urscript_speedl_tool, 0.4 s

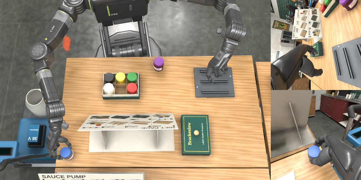R -405 1458 281, 39 84 -37, -69 0 -73, 45, tips 15 15 125, 24 75 125, 6 75 125, -10 41 65, -21 39 58. L 326 1360 619, 23 87 -43, 88 1 48, 60, tips 15 -9 124, 24 -84 126, 6 -84 125, -10 -40 66, -21 -39 59. Base. Camera 1530, -4 93 38, 100 5 0

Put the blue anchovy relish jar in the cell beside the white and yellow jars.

speedl(in_tool([0.036, 0.000, -0.062, 0.00, 0.00, 0.00]), a=5) # right
rq_move(178) # right
set_thumb([0.000, 0.022, -0.007]) # right
set_index([-0.001, -0.015, -0.004]) # right
set_middle([0.001, -0.015, -0.006]) # right
set_ring([0.000, 0.000, -0.006]) # right
set_little([0.000, 0.003, -0.007]) # right
speedl(in_tool([0.000, 0.000, 0.000, 0.00, 0.00, 0.00]), a=5) # left
rq_move(97) # left
set_thumb([0.000, 0.000, 0.000]) # left
set_index([0.000, 0.000, 0.000]) # left
set_middle([0.000, 0.000, 0.000]) # left
set_ring([0.000, 0.000, 0.000]) # left
set_little([0.000, 0.000, 0.000]) # left
set_base([0.000, 0.000, 0.000])
